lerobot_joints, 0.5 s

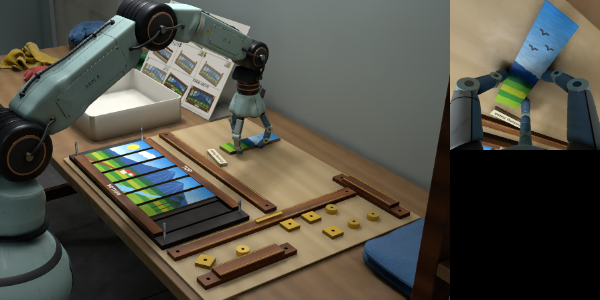R joints -10 44 64 -1 61 100, 603 114 823, 0 1 -100, 0 -100 -1, 64, tips 0 -41 146, 33 20 146, -34 21 145. Torso joints 177. Base. Camera -339 -1172 1561, 51 75 -43, 83 -56 2
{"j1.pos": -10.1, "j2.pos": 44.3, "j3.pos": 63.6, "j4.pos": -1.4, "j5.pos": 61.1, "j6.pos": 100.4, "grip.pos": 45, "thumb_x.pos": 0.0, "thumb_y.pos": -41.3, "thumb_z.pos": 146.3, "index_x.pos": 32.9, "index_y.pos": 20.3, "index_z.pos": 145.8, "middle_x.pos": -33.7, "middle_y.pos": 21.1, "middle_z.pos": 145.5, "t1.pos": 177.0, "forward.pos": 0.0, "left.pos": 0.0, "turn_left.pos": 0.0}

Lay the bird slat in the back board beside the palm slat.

{"j1.pos": -10.1, "j2.pos": 43.5, "j3.pos": 63.5, "j4.pos": -1.1, "j5.pos": 62.1, "j6.pos": 100.1, "grip.pos": 33, "thumb_x.pos": 0.0, "thumb_y.pos": -33.4, "thumb_z.pos": 145.3, "index_x.pos": 28.3, "index_y.pos": 13.4, "index_z.pos": 145.0, "middle_x.pos": -30.9, "middle_y.pos": 14.9, "middle_z.pos": 145.7, "t1.pos": 177.0, "forward.pos": 0.0, "left.pos": 0.0, "turn_left.pos": 0.0}
